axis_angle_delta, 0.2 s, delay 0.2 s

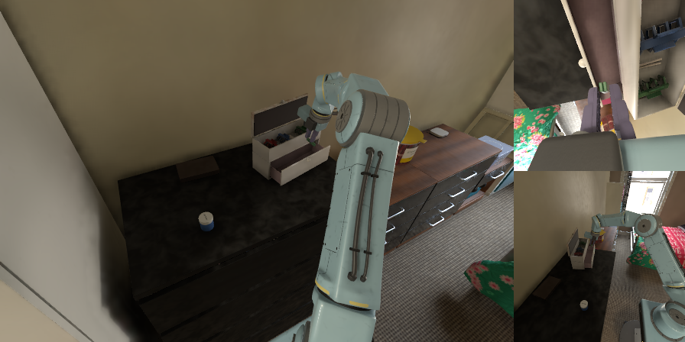R 597 -370 156, 23 1 -97, 96 16 22, 13. Camera 17 144 617, 69 -36 -63, -46 -89 0

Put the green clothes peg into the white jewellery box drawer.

position: 0.6 -0.7 -0.7; rotation: 0.78 -0.11 0.61 2.9; gripper: 0.0
